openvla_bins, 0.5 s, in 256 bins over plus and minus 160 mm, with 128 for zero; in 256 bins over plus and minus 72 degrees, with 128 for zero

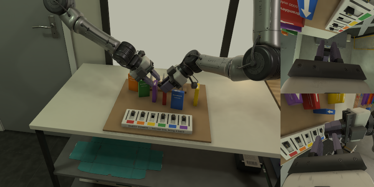R 59 -59 1017, 71 59 38, 70 -60 -38, 30. L 106 -28 1037, -70 60 39, 0 54 -84, 19. Base. Camera 692, -1 -84 -54

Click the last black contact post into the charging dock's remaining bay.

134 133 132 128 128 128 81 128 128 128 128 128 128 0 128 128 128
